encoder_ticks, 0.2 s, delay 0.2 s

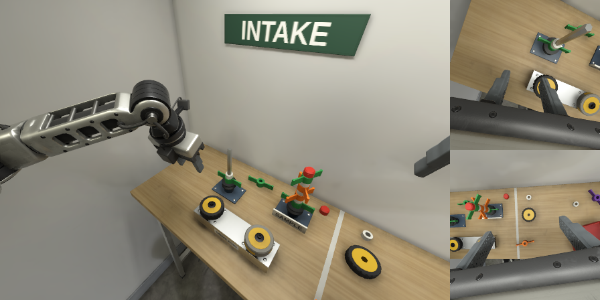R joints 109 62 -71 131 -82 106 79, 357 -234 1179, 38 -7 -92, -18 -98 0, 110. L joints 69 59 -63 123 -110 90 48, 436 221 1021, 34 -7 -94, -18 -98 0, 50. Torso joints 452. Base. Camera 123 26 1339, 76 24 -61, 30 -95 0
3292,2752,1235,3535,1114,3260,2948,110,2830,2721,1333,3445,799,3067,2598,50,452,0,0,2048

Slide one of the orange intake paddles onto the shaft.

3324,2956,1275,3566,1172,3343,2916,110,2829,2722,1333,3445,797,3067,2598,50,454,0,0,2048
